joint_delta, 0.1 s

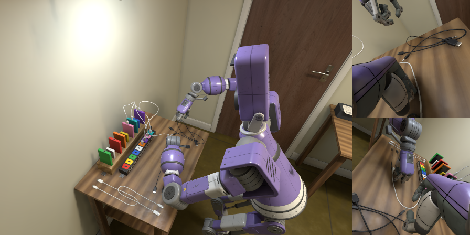R joints 92 74 -74 103 111 -55 -54, 465 -267 119, 2 3 -100, 34 94 3, 13, tips 17 27 106, 17 67 108, 6 44 74, -10 40 66. L joints 74 19 -70 97 46 -58 4, 454 -98 13, 1 -3 -100, -43 90 -3, 0, tips 21 -44 80, 18 -47 124, 6 -44 75, -10 -40 66. Torso joints 399. Base. Camera 179 727 1049, 24 -71 -66, -92 -38 8

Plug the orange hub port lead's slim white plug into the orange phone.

R501500500501500500500499t500500500i500500500m500500499r500500500 L493486479528459487549500t500500500i500500500m500500500r500500500 B500500500
